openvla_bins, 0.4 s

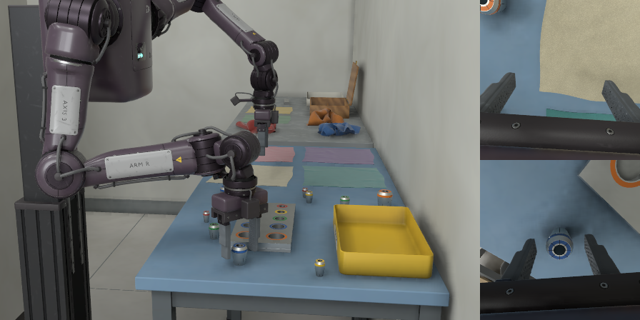R 0 182 1215, 0 97 23, 80 -14 59, 60. L 71 -38 1804, 0 97 23, 12 -23 97, 110. Base. Camera 493, 0 -97 -23

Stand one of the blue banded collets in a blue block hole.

128 128 128 128 128 129 54 128 128 128 128 128 128 255 128 128 128
